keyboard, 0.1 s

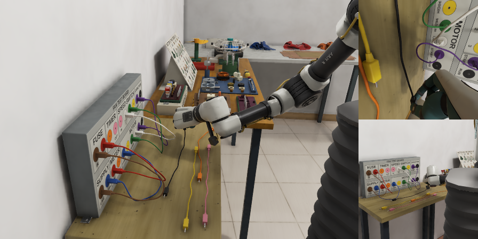R 20 490 1004, 2 58 82, -99 10 -5, 1, tips 15 35 124, 16 57 125, 7 44 67, -10 40 59, -21 40 54. Base. Camera 532, 0 42 91, 100 0 0

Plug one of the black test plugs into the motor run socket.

> a1 r2 w2 q4 l2 x1 middle 0 0 -2 ring 0 1 -1 little 0 1 -1
